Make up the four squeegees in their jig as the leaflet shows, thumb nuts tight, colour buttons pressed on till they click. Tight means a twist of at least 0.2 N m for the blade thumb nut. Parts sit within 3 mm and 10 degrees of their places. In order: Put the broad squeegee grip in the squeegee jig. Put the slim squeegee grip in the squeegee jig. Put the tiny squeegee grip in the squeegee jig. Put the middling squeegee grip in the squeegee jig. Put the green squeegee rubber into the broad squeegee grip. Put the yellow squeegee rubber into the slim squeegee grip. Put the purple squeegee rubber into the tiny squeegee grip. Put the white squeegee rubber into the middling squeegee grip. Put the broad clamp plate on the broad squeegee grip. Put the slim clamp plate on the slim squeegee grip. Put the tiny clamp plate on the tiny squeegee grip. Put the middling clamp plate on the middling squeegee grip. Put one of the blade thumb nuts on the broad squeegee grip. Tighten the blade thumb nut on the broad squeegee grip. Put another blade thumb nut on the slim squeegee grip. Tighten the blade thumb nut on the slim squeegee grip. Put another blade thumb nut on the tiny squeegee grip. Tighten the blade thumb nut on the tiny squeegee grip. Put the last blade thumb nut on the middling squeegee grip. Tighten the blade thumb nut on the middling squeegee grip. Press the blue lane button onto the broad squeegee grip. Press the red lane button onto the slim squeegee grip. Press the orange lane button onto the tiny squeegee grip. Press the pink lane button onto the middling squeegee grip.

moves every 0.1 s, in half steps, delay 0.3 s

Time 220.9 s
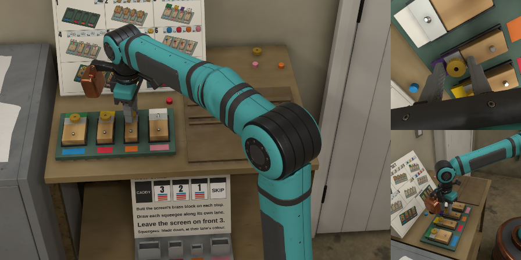C543 R456792573500600500490500400034

R503498499500364500500
R501498498500364500500
R503496499500364500500
R503496499500372500500
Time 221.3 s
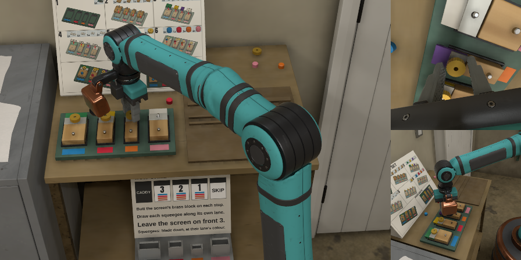C543 R456792573500600501567500426034

R503498499498390499500
R501498498498420499500
R501498498500456500500
hold
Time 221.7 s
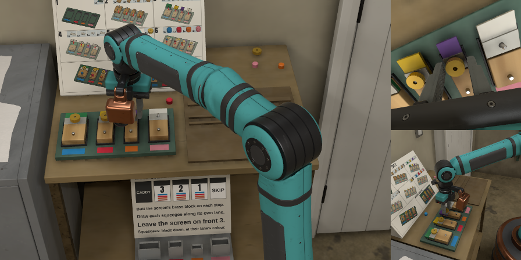C543 R456792573500600500600500497034

hold
R503498499500500500500
hold
hold
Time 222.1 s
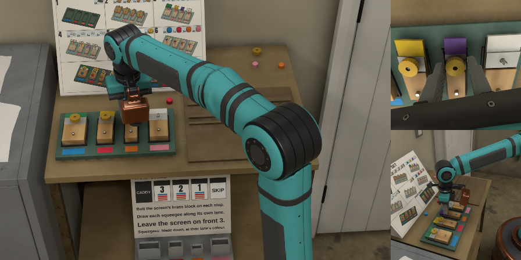C543 R456792573500600500597500524034

R501496498500500500466
hold
hold
hold
R503498499500522500500
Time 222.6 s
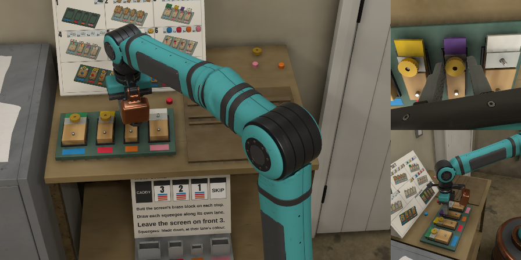C543 R456792573500600500597500524025

R503498499500564500500
R503500499500606500500
R503500499500630500500
R503500499500636500500
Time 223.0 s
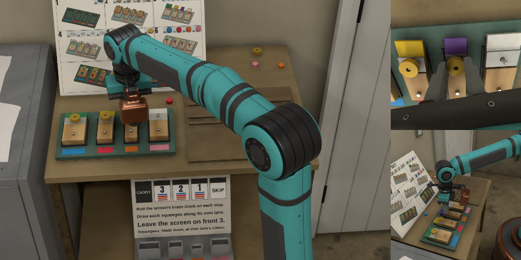C543 R456792573500600500598500518024

R503500499500638500500
R503500499502638501500
R503500499502636501500
R503500499502636501500
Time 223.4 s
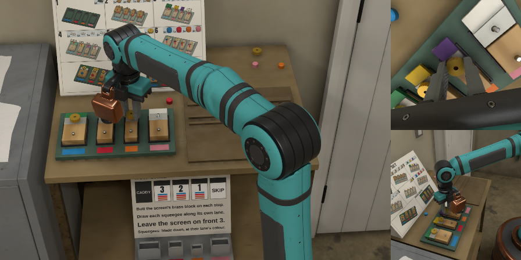C543 R456792573500600500584500445024

R503500499502636501500
R503500499502638501500
R503500499503638499500
R503500499500638500500
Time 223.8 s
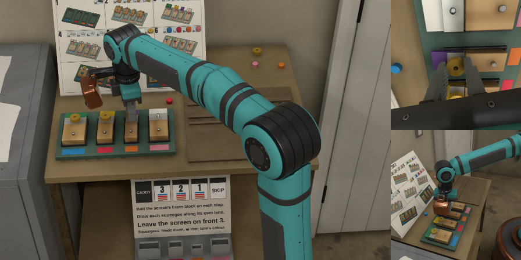C543 R456792573500600499516499401024

R503500499501636498500
R503500499502636501500
R503500499503636499500
R503500499503636499500
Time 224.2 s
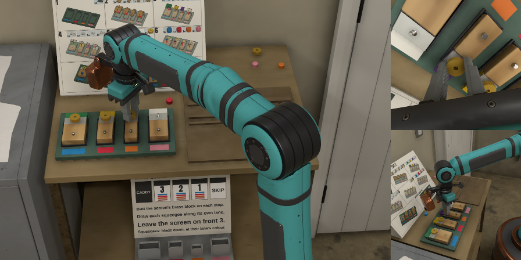C543 R456792573500600499437499422024

R503500499501636498500
R503500499500638500500
R503500499500638500500
R503500499500638500500
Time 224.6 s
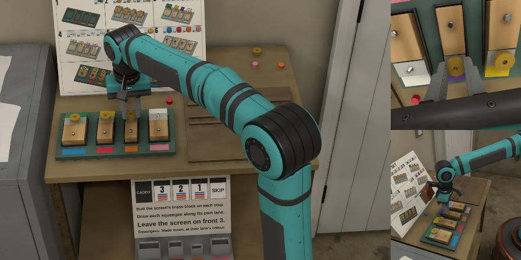C543 R456792573500600500400500494024

R503500499501636498500
R503500499501636498500
R503500499500636500500
R503500499500636500500
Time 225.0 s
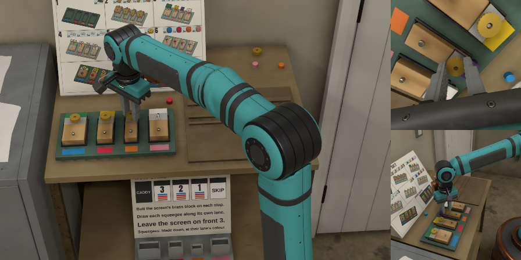C543 R456792573499600500429500570024

R503500499500632500500
R503500499500614500500
R503500499500588500500
R503500499500552500500
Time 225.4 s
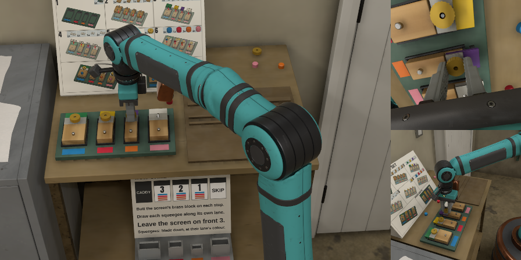C543 R456792573500600500504500600024

hold
hold
hold
R503500499500498500515
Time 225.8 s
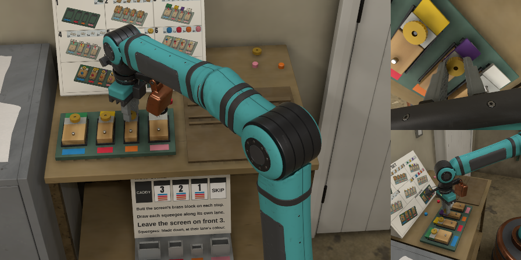C543 R456792573500600500550500587024

R503500499500498500510
hold
R503496499500466500500
R503496499500422500500
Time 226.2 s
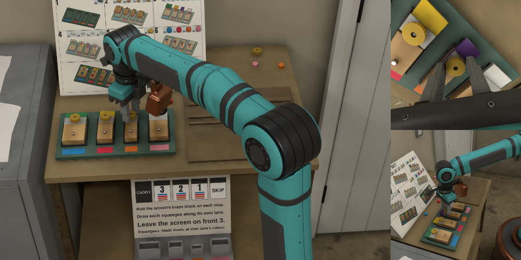C543 R456793573500600500552500586039

R503496499500382500500
R503498499500366500500
R501498498500362500500
R501498498502364501500
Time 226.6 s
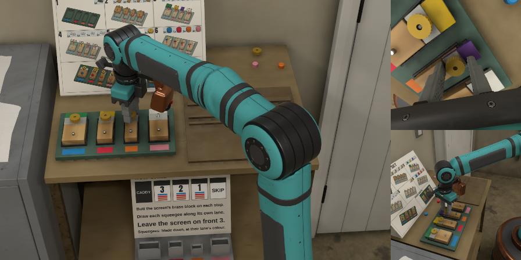C543 R456793573500600500527500596034

R501496498502364501500
R503496499502364501500
R503496499500362500500
R503498499500362500500
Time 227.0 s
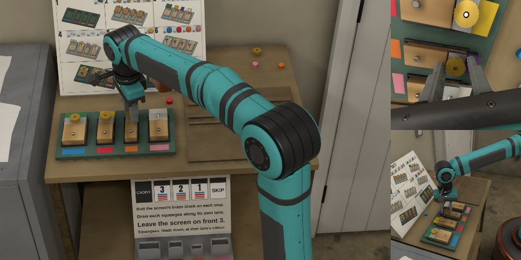C543 R456793573500600500447500585034

R501498498500364500500
R501498498500364500500
R501496498500364500500
R503496499500364500500
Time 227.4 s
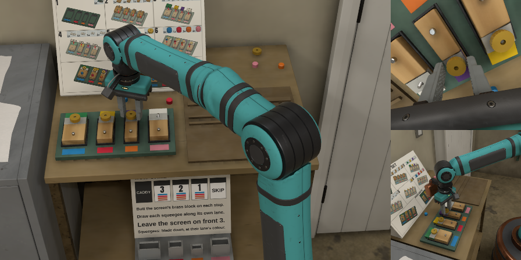C543 R456793573500600500404500527034

R503496499499364502500
R503498499499364502500
R502498501499362502500
R502498501500362500500
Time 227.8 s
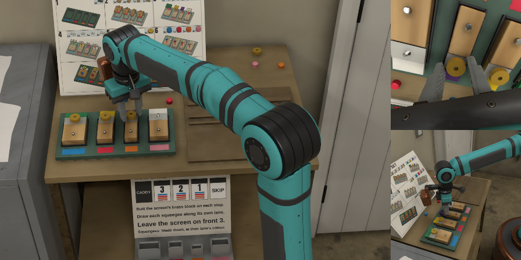C543 R456792573501600500415501447034

R501496498500364500500
R501496498500364500500
R501496498500364500500
R503498499500364500500
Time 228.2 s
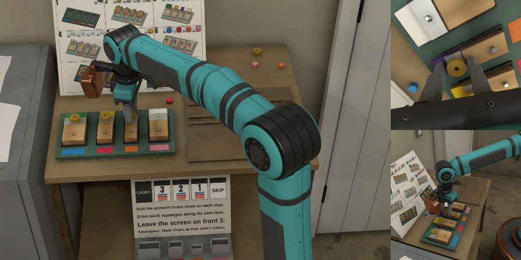C543 R456792573500600500492500400034

R503498499500364500500
R503498499500364500500
R503496499500362500500
R501498498500374500500
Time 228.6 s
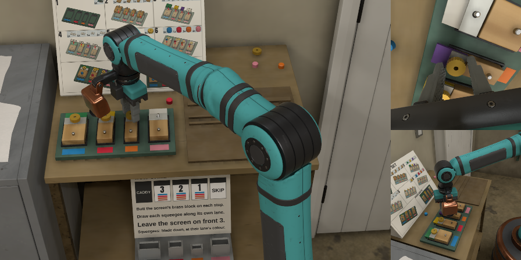C543 R456792573500600501560500420034

R501498498498392499500
R501498498498424499500
R502496501500458500500
R503496499
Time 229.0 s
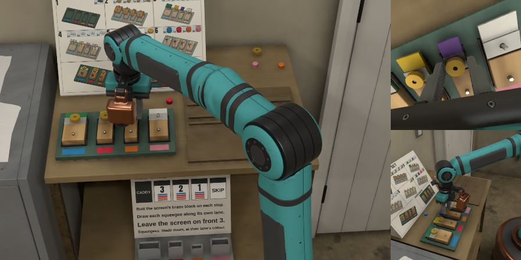C543 R456792573500600501600501490034

hold
hold
hold
R501498498500500500466
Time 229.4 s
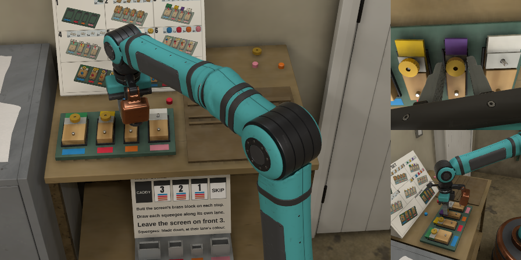C543 R456792573499600500597500525034

hold
hold
hold
R503498499500526500500
R503498499500570500500
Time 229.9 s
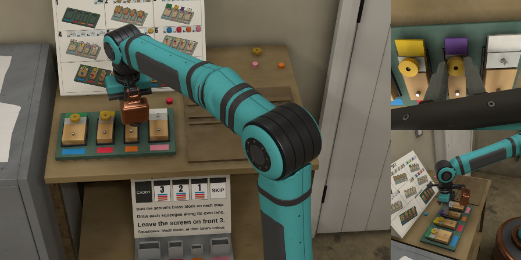C543 R456792573500600500597500525024

R503500499500610500500
R503500499500630500500
R503500499500636500500
R503500499500638500500
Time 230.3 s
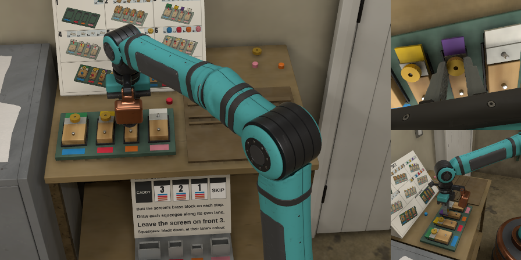C543 R456792573500600500600500501024

R503500499500638500500
R503500499502636501500
R503500499502636501500
R503500499502636501500
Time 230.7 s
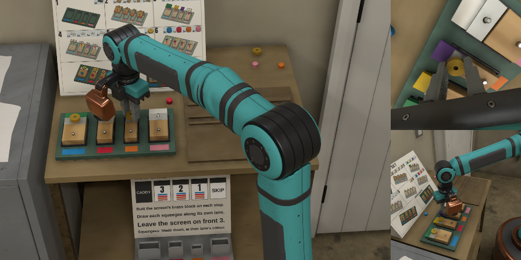C543 R456792573500600500569500427024

R503500499500638500500
R503500499502638501500
R503500499502636501500
R503500499502636501500
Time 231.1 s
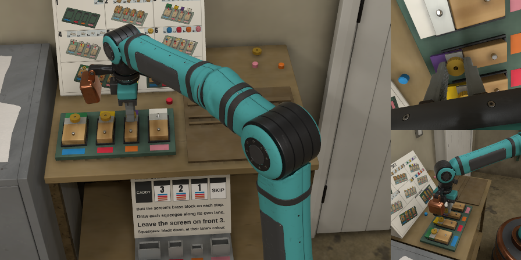C543 R456792573500600500493500400024

R503500499500636500500
R503500499500638500500
R503500499501638498500
R503500499501636498500
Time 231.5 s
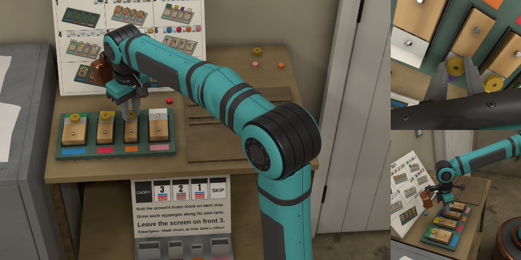C543 R456792573500600500421500438024

R503500499501636498500
R503500499500636500500
R503500499500638500500
R503500499500636500500
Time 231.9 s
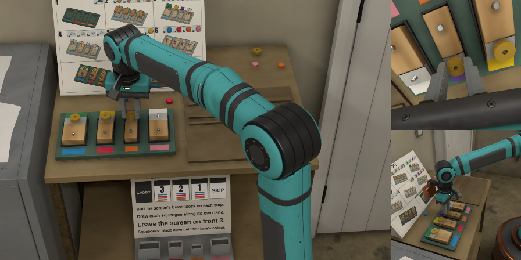C543 R456792573500600500401500517024

R503500499500636500500
R503500499500636500500
R503500499500638500500
R503500499500630500500
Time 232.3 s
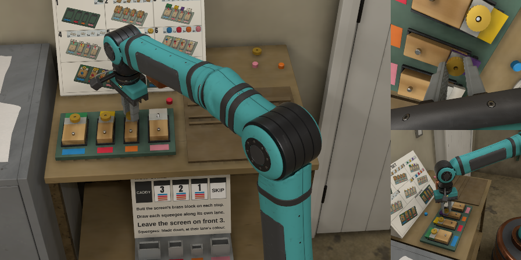C543 R456792573500600500446500584024

R503500499500612500500
R503500499500584500500
R503500499500548500500
hold
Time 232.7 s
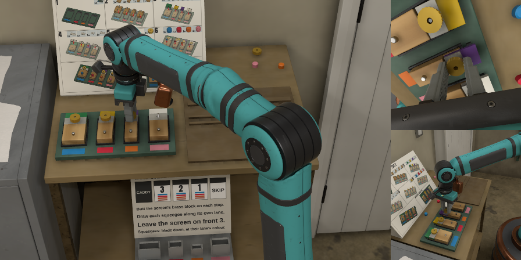C543 R456792573500600500516500599024

hold
R503500499500500500500
hold
R503500499500500500515
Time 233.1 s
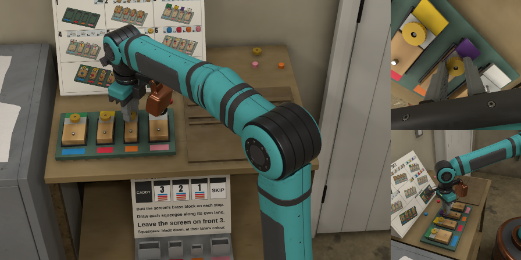C543 R456792573500600500551500586024

R503500499500498500510
hold
hold
R501498498500482500500
R501498498500440500500
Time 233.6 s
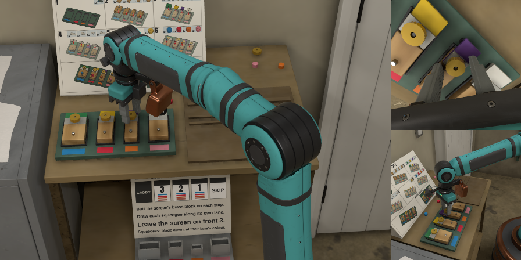C543 R456793573500600500552500586039

R501498498500398500500
R503496499500372500500
R503496499500364500500
R503496499500362500500
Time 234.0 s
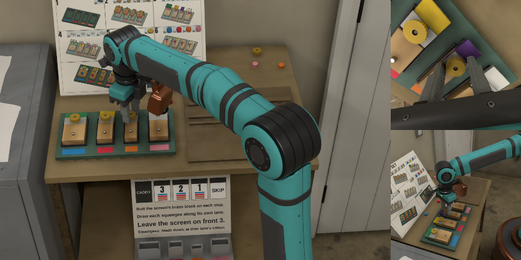C543 R456793573500600500541500591034

R503498499500362500500
R501498498502364501500
R501498498502364501500
R501496498502364501500
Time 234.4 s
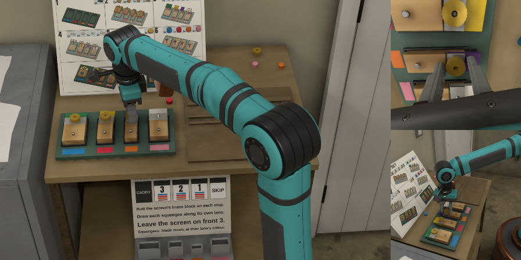C543 R456793573500600500464500593034

R503496499500364500500
R502496501500364500500
R503498499500364500500
R503498499500362500500
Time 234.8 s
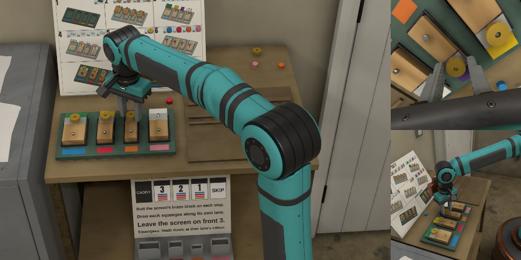C543 R456793573500600500407500536034

R503498499500362500500
R503496499500364500500
R503496499499364502500
R503496499499364502500
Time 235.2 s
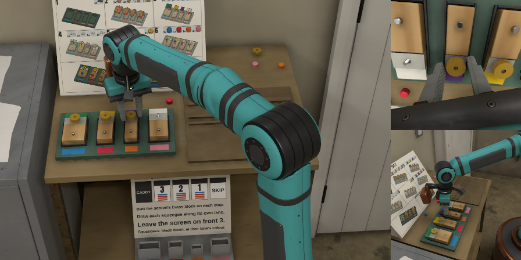C543 R456793573500600500411501455034

R503498499500364500500
R501498498500364500500
R501498498500364500500
R501496498500362500500
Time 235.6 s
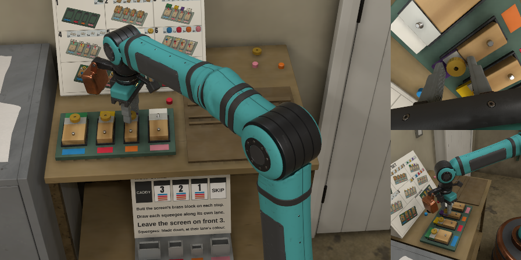C543 R456793573500600500474500404034

R502496501500362500500
R503496499500362500500
R502498501498364499500
R501498498500368500500
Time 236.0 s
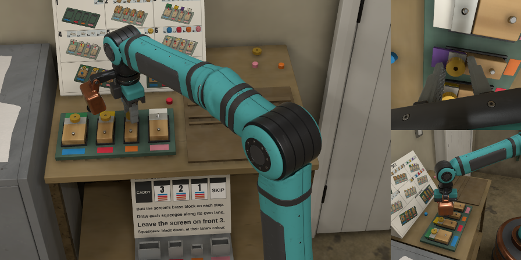C543 R456793573500600500544500410034

R501498498501386498500
R501498498500410500500
R503498499501446498500
hold
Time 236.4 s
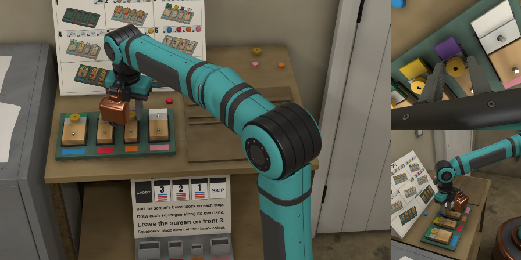C543 R456793573500600500598500483034

R503496499500494500500
hold
hold
R501498498500500500466
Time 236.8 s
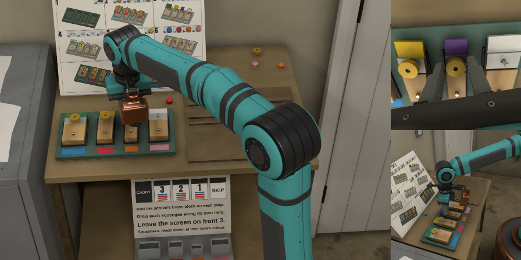C543 R456793573500600500597500524034

hold
hold
hold
R503498499500512500500
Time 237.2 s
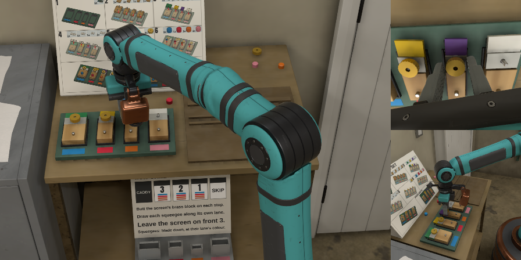C543 R456792573500600500597500525026

R503498499500550500500
R503500499500594500500
R503500499500624500500
R503500499502634501500
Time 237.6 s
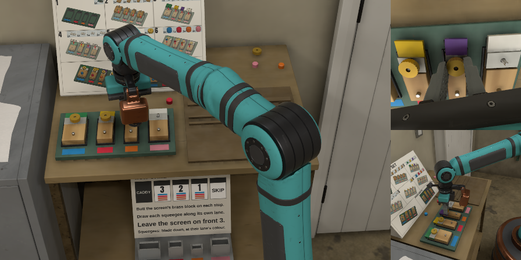C543 R456792573500600500598500521024

R501500498502634501500
R501500498502636501500
R501500498501634503500
R503500499501636503500
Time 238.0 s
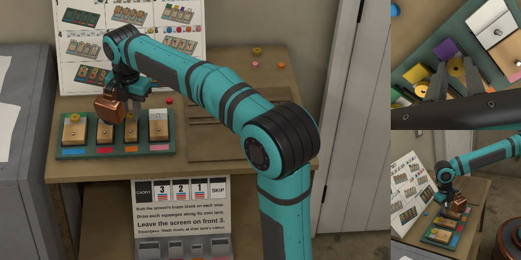C543 R456792573501600500587499451024

R502500501502634501500
R502500501502636501500
R500500500502634501500
R501500498502636501500
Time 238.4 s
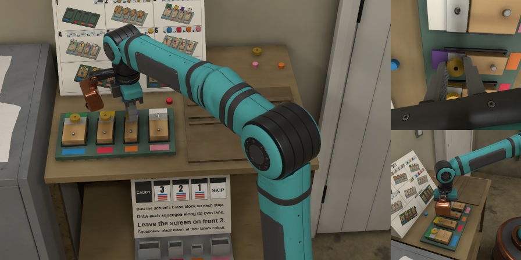C543 R456792573500600499524499403024

R503500499502634501500
R503500499503636499500
R503500499503634499500
R503500499501636498500
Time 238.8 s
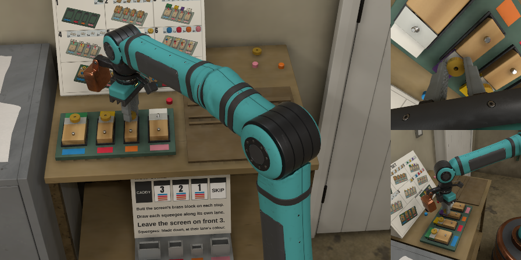C543 R456793573500600499445499417024

R503500499500634500500
R503500499500636500500
R503500499501634498500
R503500499501634498500
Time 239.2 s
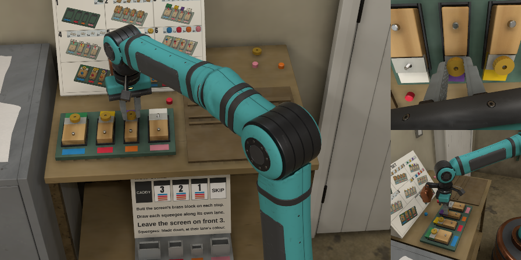C543 R456793573500600500401500484024

R503500499501634498500
R503500499500636500500
R503500499498632499500
R503500499498614499500
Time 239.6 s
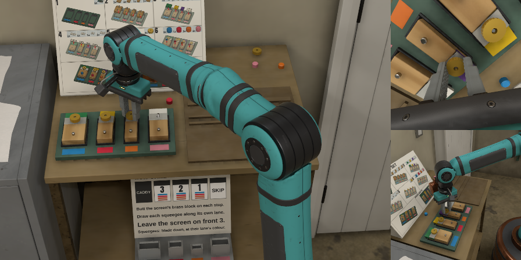C543 R456793573499600500421499561024

R503500499498590499500
R503500499500568500500
R503500499500552500500
R503500499500534500500
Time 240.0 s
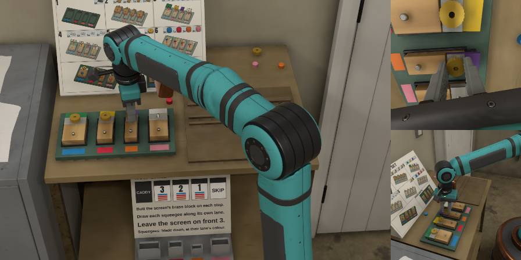C543 R456793573500600500484500599024

hold
hold
hold
R503500499500518500500
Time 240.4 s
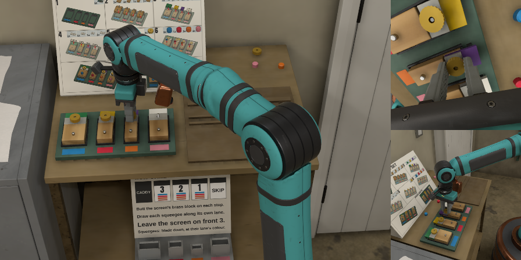C543 R456793573500600500511500599024

R503500499500530500500
R503500499500530500500
hold
hold
